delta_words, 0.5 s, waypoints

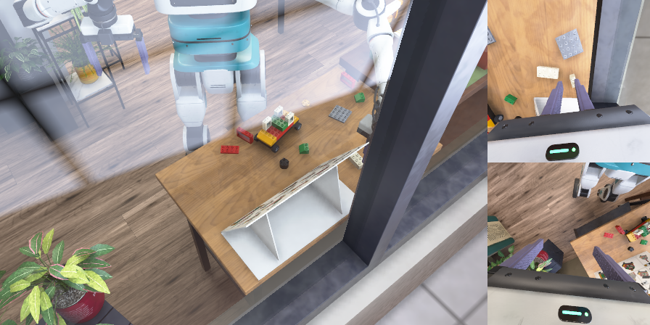R -390 842 963, 0 100 0, 100 0 0, 128. L 347 1135 820, -1 100 1, 71 1 -70, 30. Base. Camera 1215, -4 81 59, 100 5 0

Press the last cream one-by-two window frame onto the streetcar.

R right 0 tipaway 0 L right 5 down 7 near 14 ccw 8 tipright 1 B500500500
